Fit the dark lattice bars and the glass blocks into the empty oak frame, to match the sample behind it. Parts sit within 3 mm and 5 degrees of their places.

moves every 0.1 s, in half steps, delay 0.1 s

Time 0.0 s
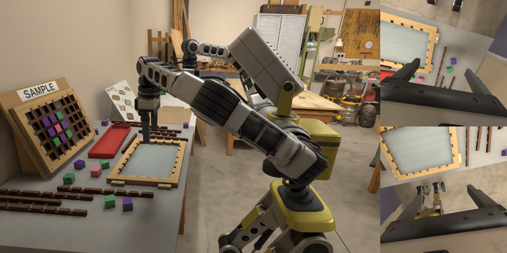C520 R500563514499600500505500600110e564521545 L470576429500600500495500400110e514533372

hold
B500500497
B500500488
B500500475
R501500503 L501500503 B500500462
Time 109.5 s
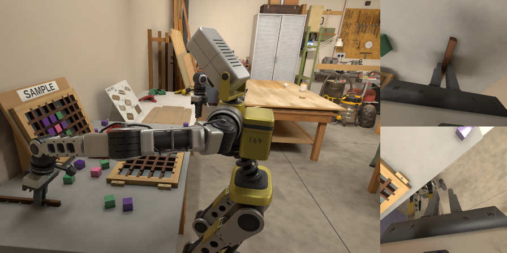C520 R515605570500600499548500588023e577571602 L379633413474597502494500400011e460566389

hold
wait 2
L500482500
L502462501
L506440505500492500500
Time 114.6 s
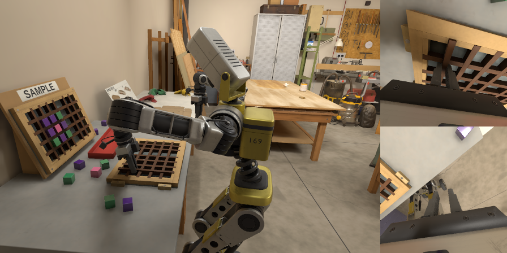C520 R515605570500600499548500588023e576571603 L448631462526597498507500600011e459551400

L500508500
hold
hold
L500500500500500500500
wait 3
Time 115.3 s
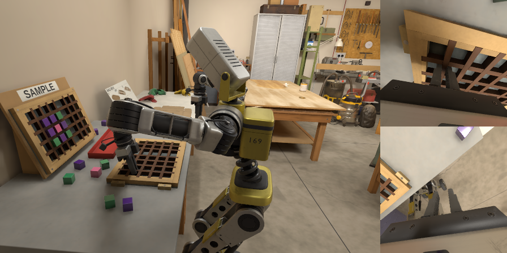C520 R515605570500600499548500588023e576571603 L448632462526597498507500600011e458551400

L500500500500500500512
hold
hold
hold
L500496500
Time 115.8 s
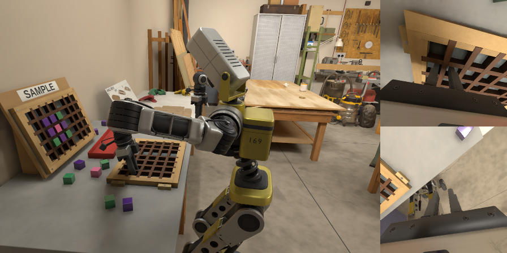C520 R515605570500600499548500588023e576571603 L448632462526597498507500600023e458551400

L500482500501498503500
L500466496
L502448483501498503500
L503446463499494506500
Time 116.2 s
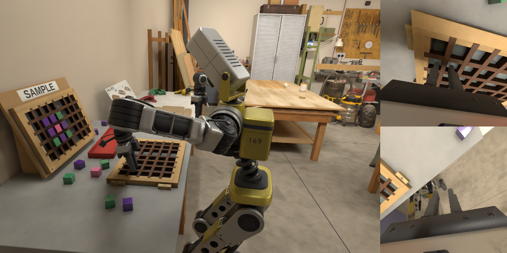C520 R515605570500600499548500588023e576571603 L448625460524597499506500600023e461549397

L507466434501488512500
L509488405500482518520e554520395
L510500386499478520500e570548379
L509502378498478521500e584562382
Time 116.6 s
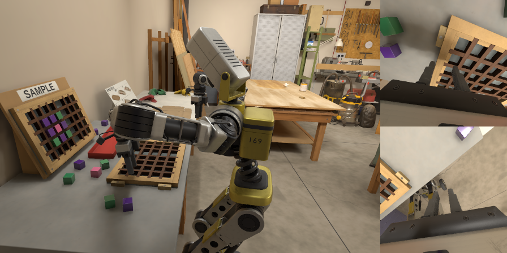C520 R515605570500600499548501588023e576571602 L449620445514599501496500600043e468549383

L513502376496478521500e597570392
L512504382496478516500e602574409
L512514396497480510500
L510516420497486505500
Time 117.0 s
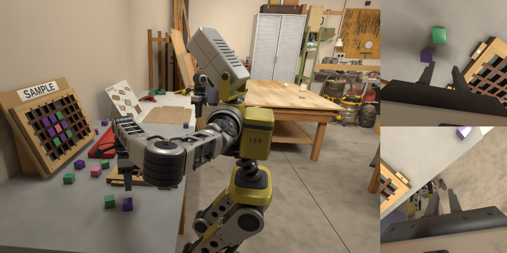C520 R515605570500600499548501588023e577571602 L452621420501600501479499598043e488563360

L505510451497492501500
L501504476
L500504491498498499500
hold
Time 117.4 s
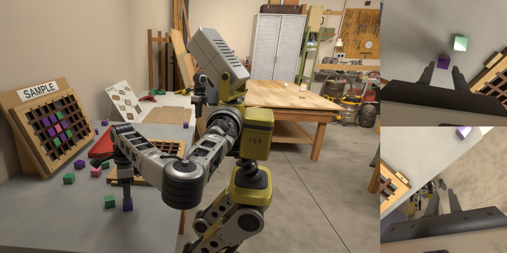C520 R515605570500600499548500588023e577571602 L453623411500600501474499597043e499571354

L500502500
hold
hold
L500510500
L500520500
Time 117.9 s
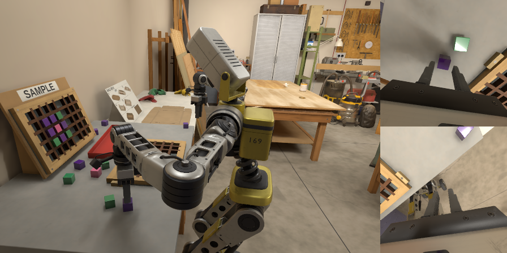C520 R515605570500600499548500588023e576571603 L453624410500600500474500596043e499571354

L502528501
L502528501
L500520500
hold
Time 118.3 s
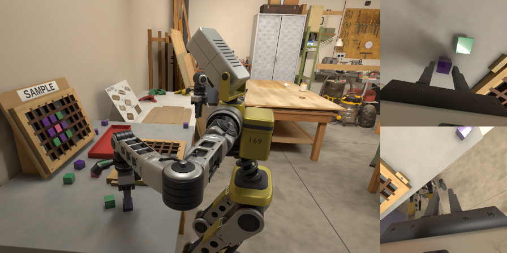C520 R515605570500600499548500588023e576571603 L453629411500600500474500597043e499572354

L500502500
L500502500500500500460
L500500500500500500460
L500500500500500500465
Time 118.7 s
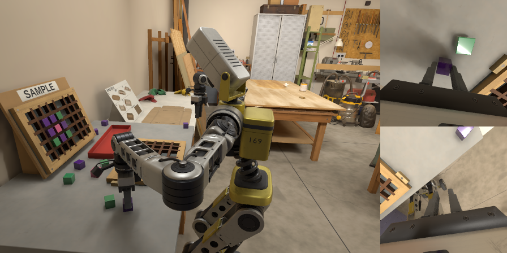C520 R515605570500600499548500588023e576571603 L453630411500600500474500597031e499572354

hold
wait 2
L499480502
L498458504
L497434519500504500500
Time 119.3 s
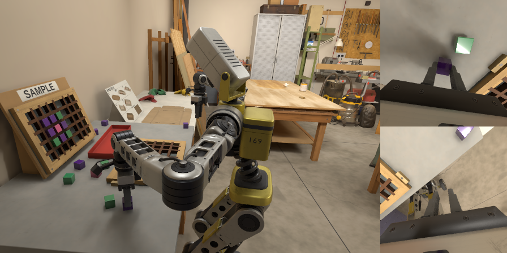C520 R515605570500600499548500588023e576571603 L453627411500600500474500596031e499572354

L498426539500508500500
L494448576500514500500
L492480611500518500500e412428560
L490498632500522500500e399424585
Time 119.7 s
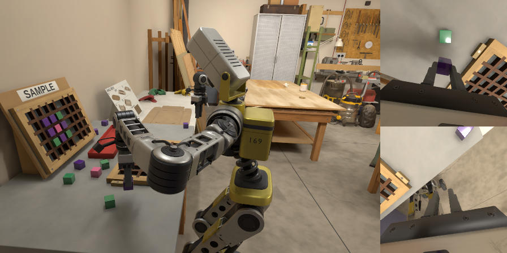C520 R515605570500600499548500588023e576571603 L452615422500600500481500598031e491565358

L489500638500524500500e401434604
L490502641503524499500e410450613
L490504637503522499500e423462618
L493516613502518501500
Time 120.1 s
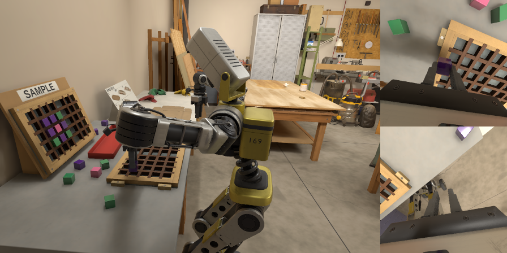C520 R515605570500600500548500588023e576572603 L450615452500600500498500600031e470551380

L494530585502514501500
L496532547502508501500
L497526519
L498518504
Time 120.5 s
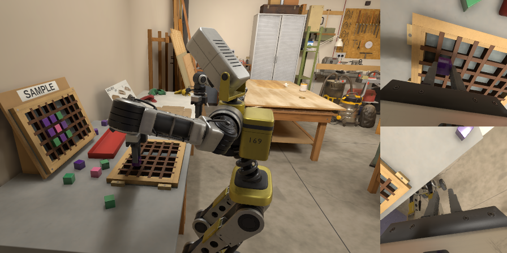C520 R515605570500600499548500588023e576571603 L449621467500600500507500600031e460549397

L498510499
L498506499
L500504500
hold
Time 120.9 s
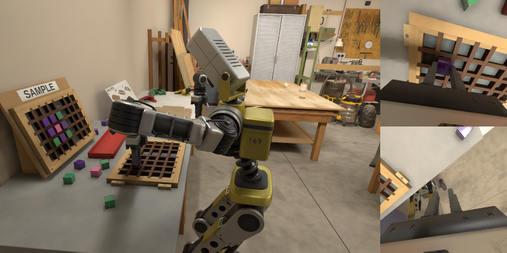C520 R515605570500600499548500588023e576571603 L449623467500600500507500600031e460550398

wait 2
L500502500
L500506500500502500500
L500510500
L500510500
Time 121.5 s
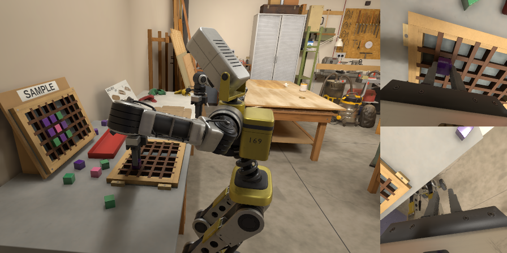C520 R515605570500600499548500588023e576571603 L449624467500600500507500600031e460551398

L500510500
L500510500
L501510498
L501510498
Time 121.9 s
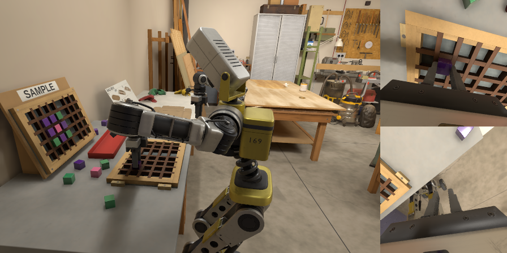C520 R515605570500600499548500588023e576571603 L449626467500600500507500600031e459552398

L500510500
L500510500
L500508500
hold
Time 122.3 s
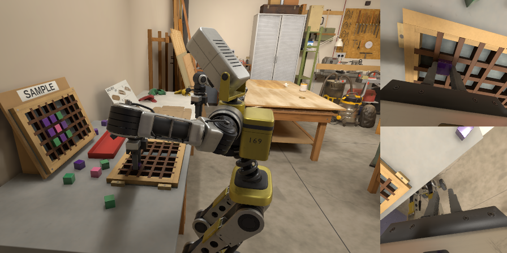C520 R515605570500600499548500588023e576571603 L449629467500600500507500600031e459553398

hold
L500500500
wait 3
L500500500500500500512
hold
hold
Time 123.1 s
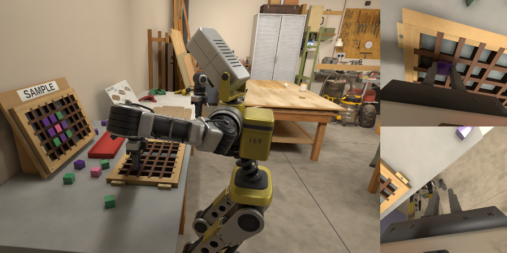C520 R515605570500600499548500588023e576571603 L449629467500600500507500600039e459553398

hold
L500496500
L499484497
L497470489500496500500
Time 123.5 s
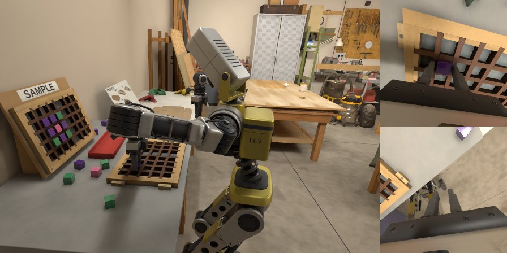C520 R515605570500600499548500588023e576571603 L449627467500600500507500600043e459553398

L494462472500492500500
L487466446500486500500
L481480416500478500500
L477494393500474500500
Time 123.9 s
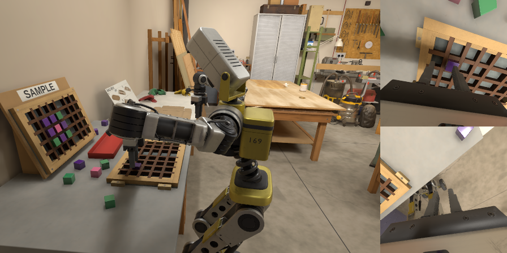C520 R515605570500600499548501588023e576571603 L447621459500600500500500600043e462551392

L475500383500472500500
L474502381498470499500e565524414
L474502381498470499500
L476506386498472499500
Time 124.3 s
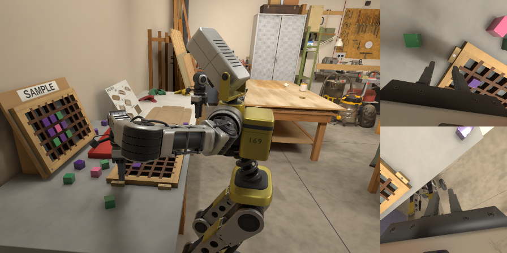C520 R515605570500600499548501588023e576571602 L441621434500600500478500598043e474556373

L479512401500474500500
L484514426500480500500
L489510456498488499500
L495506479
